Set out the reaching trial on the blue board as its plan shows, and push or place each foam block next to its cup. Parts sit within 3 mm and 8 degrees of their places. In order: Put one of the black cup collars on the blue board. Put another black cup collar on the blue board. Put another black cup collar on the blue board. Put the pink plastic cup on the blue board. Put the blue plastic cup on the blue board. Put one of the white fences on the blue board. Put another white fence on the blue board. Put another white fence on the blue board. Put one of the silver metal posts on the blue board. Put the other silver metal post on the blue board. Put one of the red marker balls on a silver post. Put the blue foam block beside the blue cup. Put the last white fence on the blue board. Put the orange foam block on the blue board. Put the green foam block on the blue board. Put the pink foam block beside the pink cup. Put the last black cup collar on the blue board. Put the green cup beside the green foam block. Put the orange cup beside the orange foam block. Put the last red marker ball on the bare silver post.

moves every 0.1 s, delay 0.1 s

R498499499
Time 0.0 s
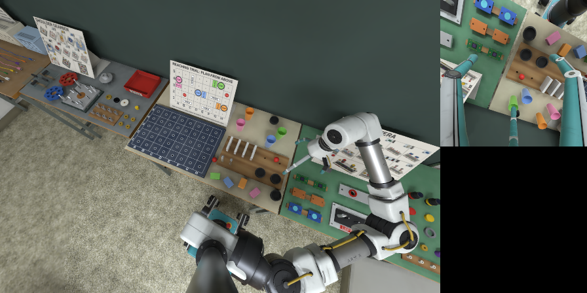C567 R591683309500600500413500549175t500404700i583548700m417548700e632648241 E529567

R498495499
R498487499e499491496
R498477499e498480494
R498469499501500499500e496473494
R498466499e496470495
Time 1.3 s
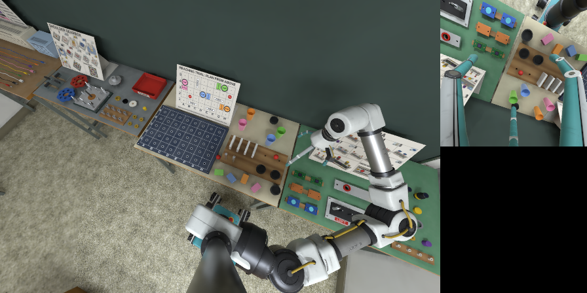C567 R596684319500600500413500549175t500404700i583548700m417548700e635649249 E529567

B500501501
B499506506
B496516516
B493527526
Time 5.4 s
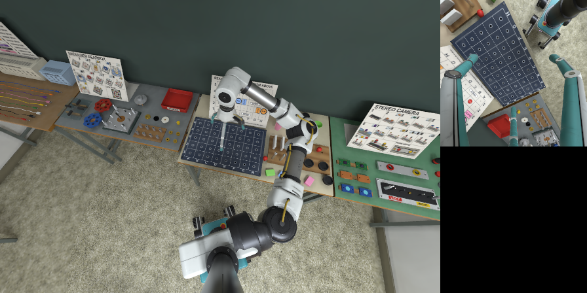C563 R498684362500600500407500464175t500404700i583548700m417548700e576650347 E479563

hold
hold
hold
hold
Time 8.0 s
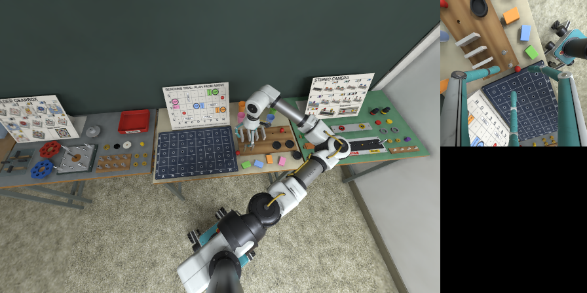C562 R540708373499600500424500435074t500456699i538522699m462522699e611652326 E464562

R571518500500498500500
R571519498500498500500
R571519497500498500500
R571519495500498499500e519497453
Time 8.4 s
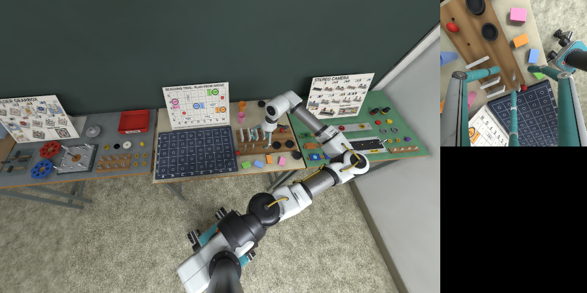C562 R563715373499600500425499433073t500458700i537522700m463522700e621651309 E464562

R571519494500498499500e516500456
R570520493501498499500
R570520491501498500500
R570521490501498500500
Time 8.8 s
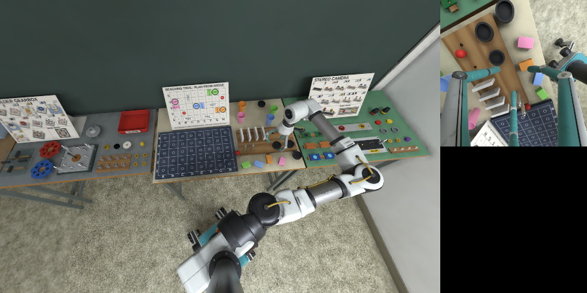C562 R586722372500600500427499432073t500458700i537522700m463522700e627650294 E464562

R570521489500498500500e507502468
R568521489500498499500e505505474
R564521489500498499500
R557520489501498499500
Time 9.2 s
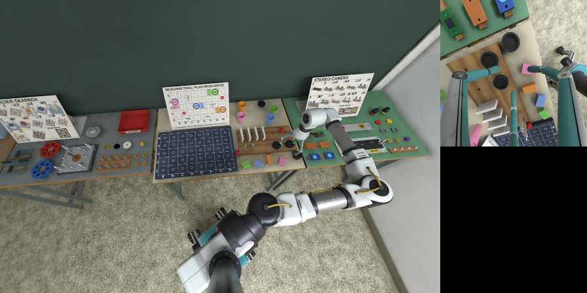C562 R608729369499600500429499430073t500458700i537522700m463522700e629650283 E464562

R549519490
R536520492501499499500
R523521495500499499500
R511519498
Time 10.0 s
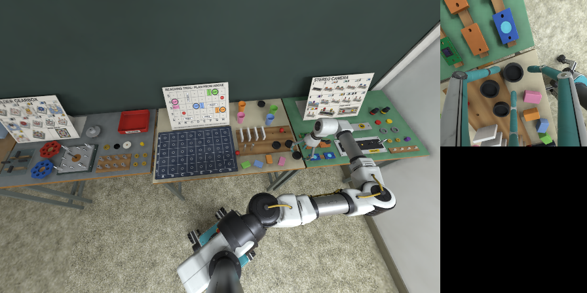C562 R625741366500600500430500428073t500458700i537522700m463522700e630652277 E464562

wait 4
R498498499
R497497499
hold
R498498499
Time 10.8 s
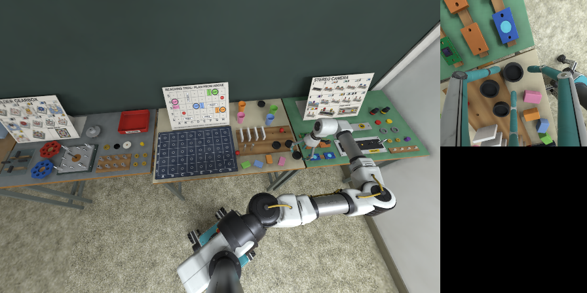C562 R625741366500600500430500428073t500458700i537522700m463522700e630652277 E464562

hold
hold
R499502499e500507502
R499505499
R499512500
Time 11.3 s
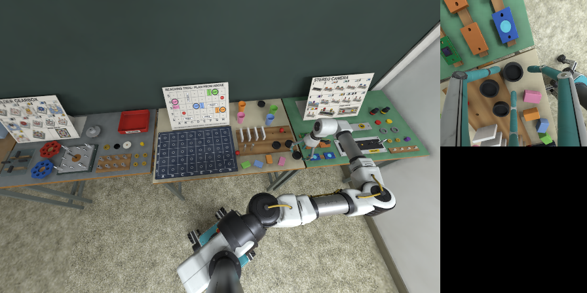C562 R625741366500600500430500428073t500458700i537522700m463522700e630652277 E464562

R499517500
R499519500
R499518499
R499514499
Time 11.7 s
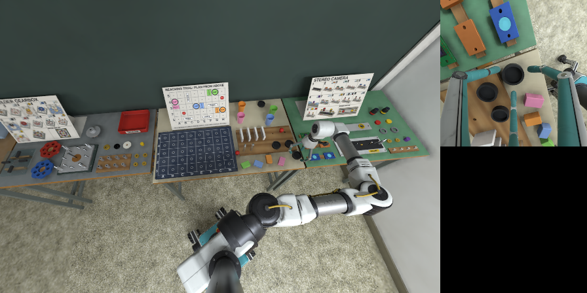C562 R625747366500600500430500428073t500458700i537522700m463522700e630654278 E464562

R499510499
hold
hold
hold
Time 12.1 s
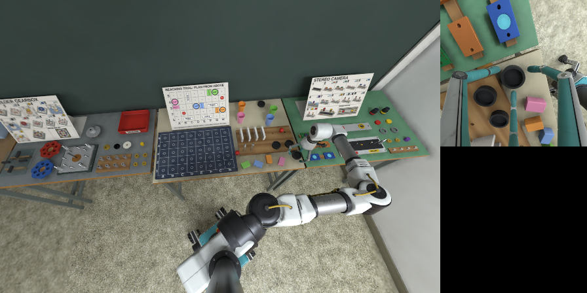C562 R625750366500600500430500428073t500458700i537522700m463522700e630655279 E464562

hold
Rt500505500i496497500m504497500
hold
Rt500505500i495497500m505497500
Rt500505500i495498500m505498500
Rt500505500i495498500m505498500
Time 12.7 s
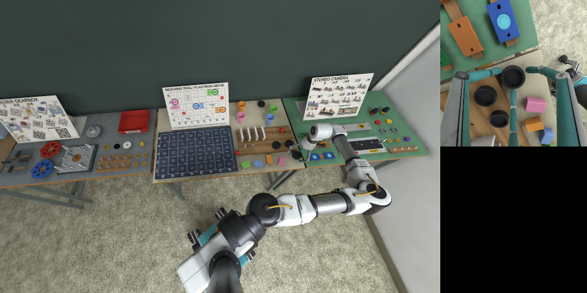C562 R625750366500600500430500428063t500463700i533519700m467519700e630655279 E464562

Rt500506500i495497500m505497500
Rt500506500i495497500m505497500
Rt500504499i495497499m505497499
Rt500510497i487492496m513492496
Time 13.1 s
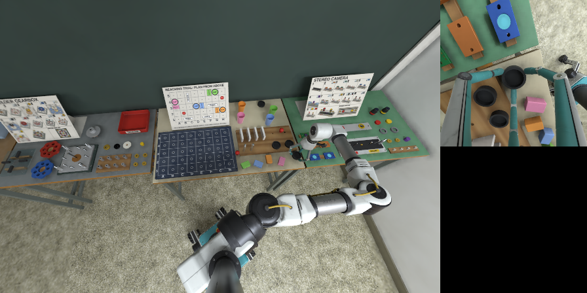C562 R625750366500600500430500428054t500468700i529517700m471517700e630655279 E464562

Rt500516495i479488493m521488493
R499496500t500517495i478487493m522487493
R499492500
R498483500500498500500t500516496
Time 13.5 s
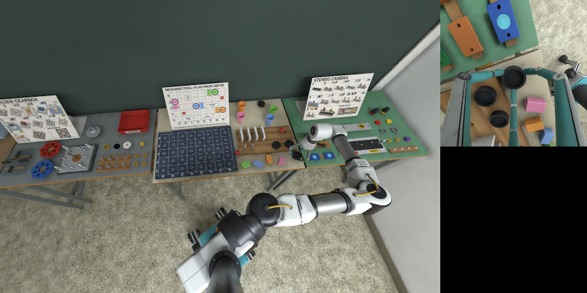C562 R625750366500600500430500428051t500469699i528517699m472517699e630655279 E464562

R496473500500495500500e500499499
R489463502500491500500
R479455505500488500500
R465454510500485500500
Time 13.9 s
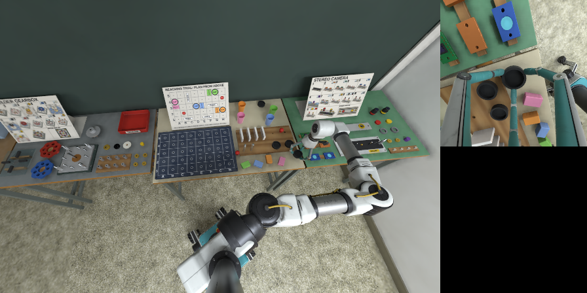C562 R624743366500600500433500426051t500469699i528517699m472517699e630653278 E464562

R451460515500483500500e497495522
R440470518500481500500e495500531
R434480520499481500500e493502538
R431488522499481500500e491502542
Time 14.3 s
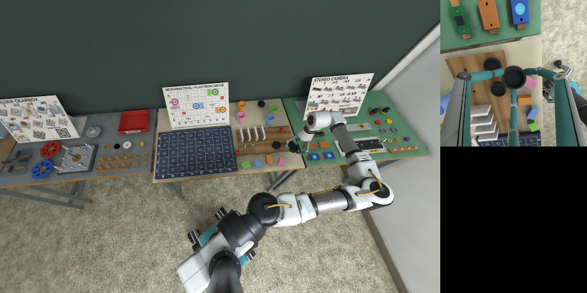C562 R611731371500600501448500415051t500469699i528517699m472517699e629651282 E464562

R430493522500482500500e488501546
R430497522500482500500e486504548
R430498521500482501500
R429498521500481501500
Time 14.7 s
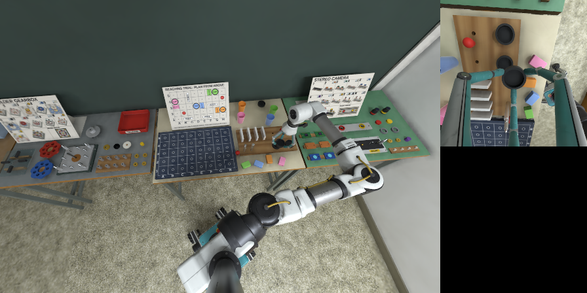C562 R589727377500600500466500406051t500469699i528517699m472517699e626651296 E464562

R429499521500481501500
R429499521500481500500m523488493
R430499521501481500500
R430498521501482500500
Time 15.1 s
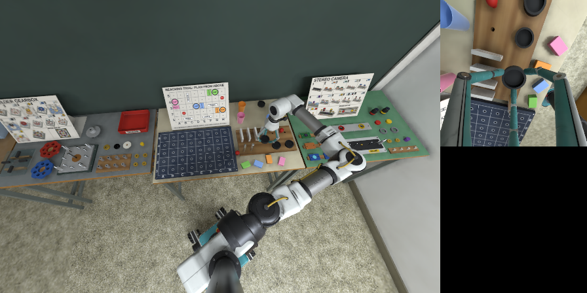C562 R567728385500600500487500401051t500469699i528517699m472517699e619652313 E464562

R430498521501482501500
R430498520500481501500
R430498520500481501500
R430499520500481500500
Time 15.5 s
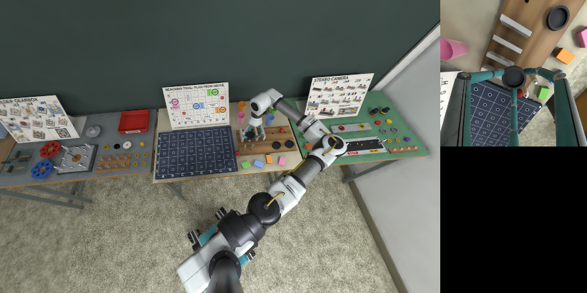C562 R545728392500600500507500400051t500469699i528516699m472517699e608654329 E464562

R430499521501482500500
R430499521501482500500
R430501521501482500500e444503539
R432504519501482500500
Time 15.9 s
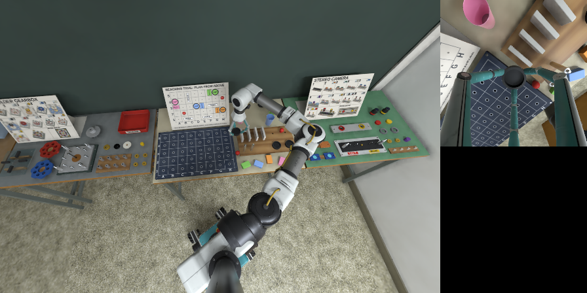C562 R523728399500600500528500404050t500470699i528516699m473517699e592656344 E464562

R435510519501482500500t500515497i478488493m521486493
R444516516501483501500
R454524513501485501500
R468528508501488501500
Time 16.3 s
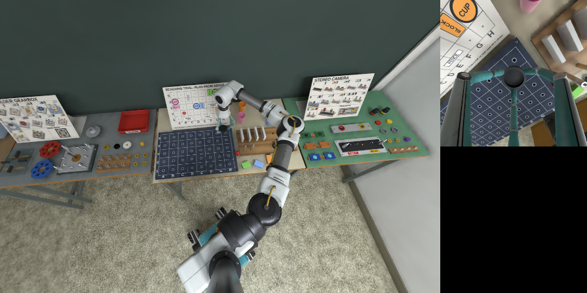C562 R502731406500600500547500412050t500469699i528516699m472517699e575657355 E464562

R480529505501490500500
R490525502501493500500
R496519500
R499512499
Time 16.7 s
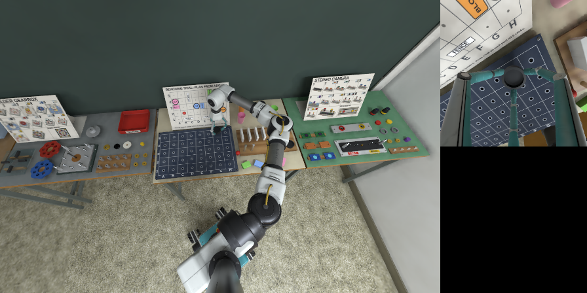C562 R494740409500600500557500418050t500469699i527516699m472516699e567660358 E464562

hold
hold
hold
hold
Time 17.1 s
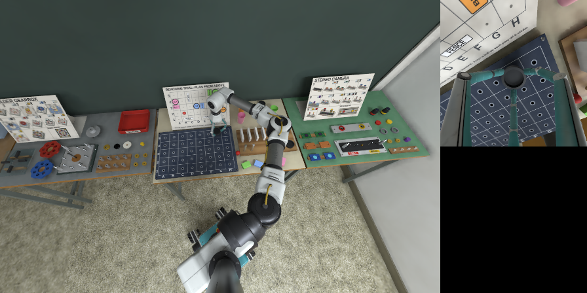C562 R493744409500600500558500419050t500469699i527516699m472516699e566661358 E464562

hold
hold
R500498497
R501498497
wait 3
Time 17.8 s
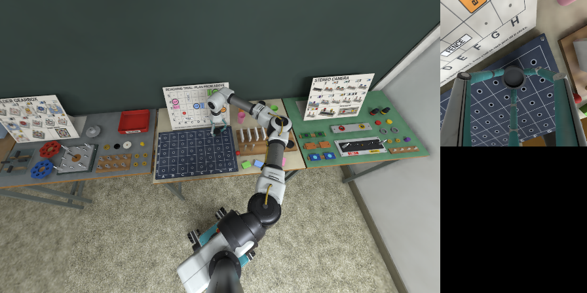C562 R494744409500600500558500419050t500469699i527516699m472516699e567661358 E464562

hold
R500500499
R501501500
R501503500
R501504500
R500504499
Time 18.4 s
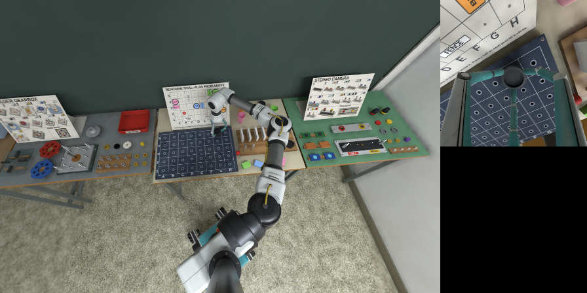C562 R494744409500600500558500419050t500469699i527516699m472516699e567662357 E464562

R500505499
R499505498
R500505498
R500505498
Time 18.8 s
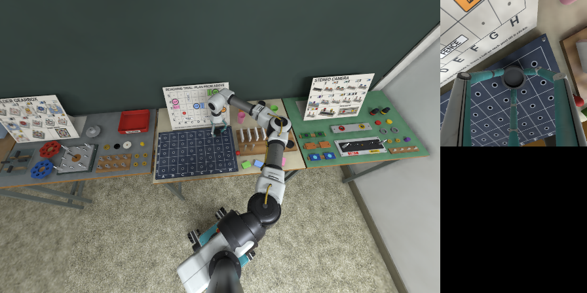C562 R494746409500600500558500419050t500469699i527516699m472516699e567662358 E464562

R500504498
R500503498
R500502498
R500501498
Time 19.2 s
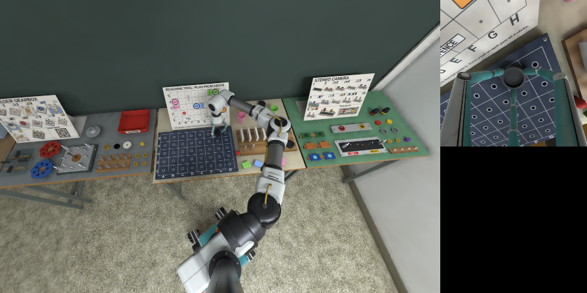C562 R494748409500600500558500419050t500469699i527516699m472516699e567663357 E464562

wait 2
R500498499t500508498i489495497m511494497
R500497499t500501500i500500501m500500501
Rt500499500i501500500m499500500
R500497498t500499500i501501500m499501500
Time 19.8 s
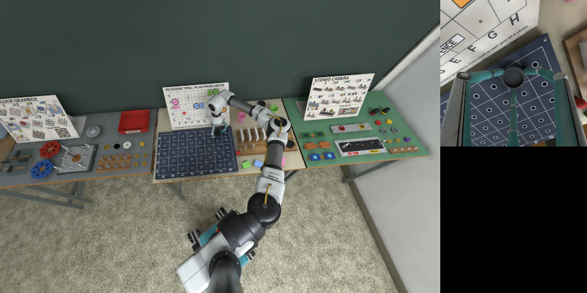C562 R494748409500600500558500419053t500467699i529516700m471516700e566663358 E464562

R500497498t500498500i501501500m499501500
Rt500498500i502501500m498501500
R499494499t500492500i507504500m494504500
R500490499m494504500
R501479499
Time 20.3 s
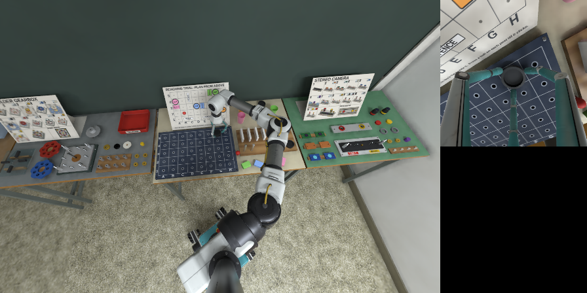C562 R494748409500600500558500419061t500463699i532518699m468518700e567663357 E464562

R505469497i502501500
R518461495
R534459492
R552467489
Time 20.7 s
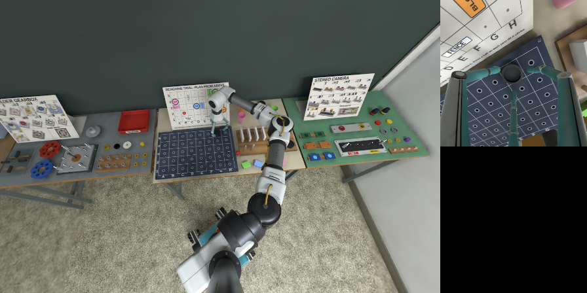C562 R496740409500600500558501419071t500458699i536521699m464521700e569660357 E464562

R563477487
R570488485
R572494485
R573497485
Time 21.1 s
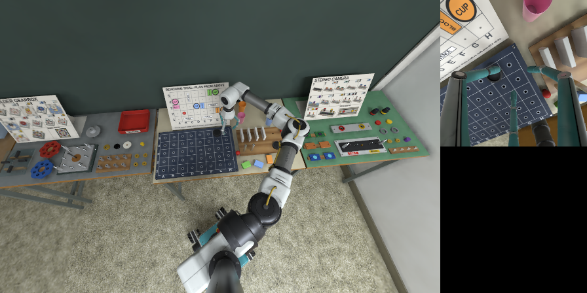C562 R514732406499600501558501419071t500458699i536521699m464521700e584657350 E464562

R573498485
R573498485
R573499484
R573498484
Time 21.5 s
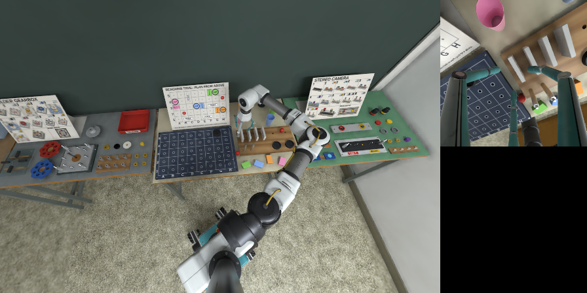C562 R537731401499600501558501419071t500458699i536521699m464521700e601655337 E464562

R573498484
R573498485
R573499485e529497460
R573499485e525499461
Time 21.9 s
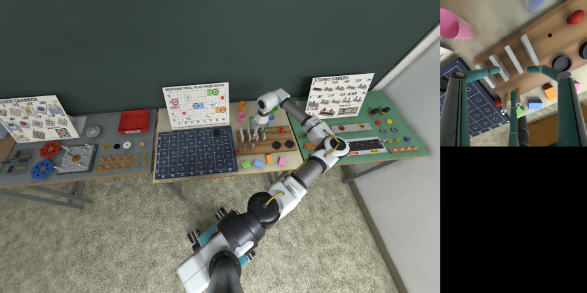C562 R560731397499600500558501419071t500458699i536521699m464521700e613653323 E464562

R573499484e523502461
R573499484e520498462
R573498484e517497465
R571499485e514497469
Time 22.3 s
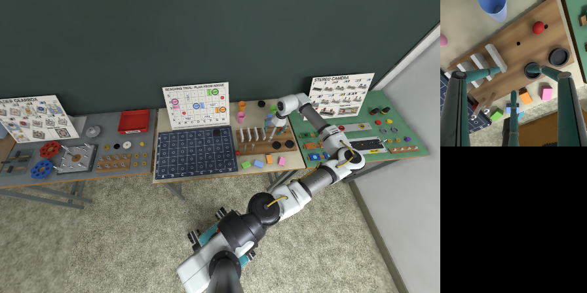C562 R584731392499600500558501419071t500458699i536521699m464521700e621652310 E464562

R568500486e511498473
R561504487e508499480
R552509488e506500484
R538515491e503502492
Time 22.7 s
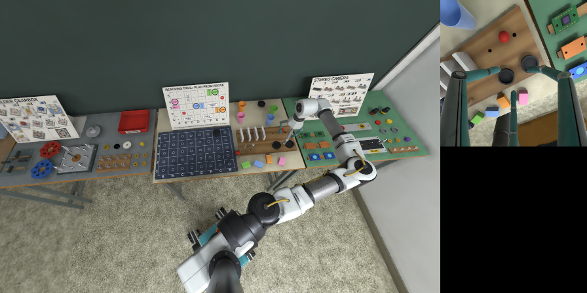C562 R606732388499600500558501419071t500458699i536521699m464521700e625651300 E464562

R525519494
R513518497
R505514498
R501508498
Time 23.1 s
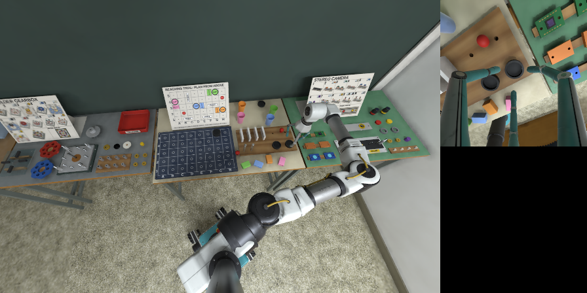C562 R616737386499600500558500419071t500458699i536521699m464521700e626651297 E464562

hold
hold
R499499499
hold
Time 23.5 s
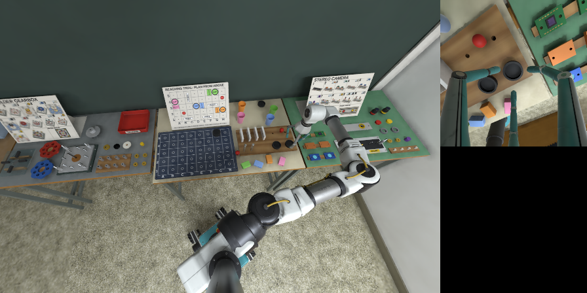C562 R617740386500600500558500419071t500458699i536521699m464521700e626651297 E464562

hold
hold
hold
R498499500
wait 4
R500501499
R500505500
